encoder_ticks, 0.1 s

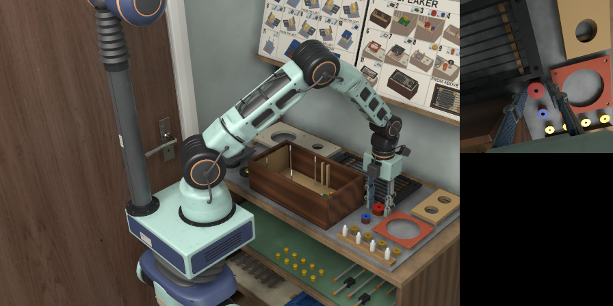R joints 29 50 15 93 -16 40 -7, 539 -171 34, 0 1 -100, 1 -100 -1, 49. Torso joints 378. Base. Camera -675 -999 1090, 54 67 -51, 75 -65 -7
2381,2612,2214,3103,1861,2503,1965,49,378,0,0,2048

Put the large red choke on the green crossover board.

2381,2612,2214,3103,1860,2503,1965,35,378,0,0,2048
